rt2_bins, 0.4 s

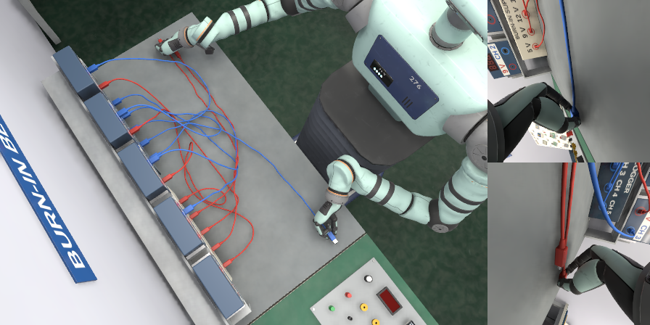R 414 -612 11, 7 -79 -62, 100 8 0, 1, tips 12 30 104, 13 49 106, 5 36 60. L 349 209 11, 8 79 -61, -100 10 0, 4, tips 13 -27 104, 14 -50 105, 6 -37 60. Base. Camera 606 111 1094, -16 -20 -97, -82 58 1

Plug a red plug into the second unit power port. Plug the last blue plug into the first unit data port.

0 128 128 143 128 128 128 255 128 128 129 128 128 128 128 128 126 129 128 139 123 134 124 255 128 128 128 128 128 128 128 128 125 128 128 128
